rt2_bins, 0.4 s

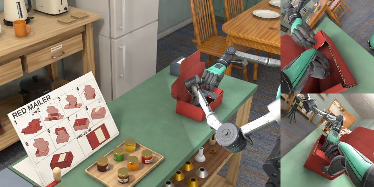R 506 -99 887, 5 39 -92, 8 92 39, 33, tips 16 21 124, 21 69 125, 4 71 125, -12 67 122, -27 69 109. L 518 28 839, 14 -3 -99, 3 100 -2, 8, tips 15 -35 125, 21 -57 126, 4 -58 125, -13 -58 122, -27 -61 109. Base. Camera -76 1454 1805, 47 -72 -50, -83 -55 1

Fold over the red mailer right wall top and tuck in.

0 139 129 122 86 111 126 195 128 125 128 128 129 128 128 129 128 128 128 128 128 128 128 128 128 128 128 128 128 195 128 128 128 128 128 128 128 128 128 128 128 128 128 128 128 128 128 128
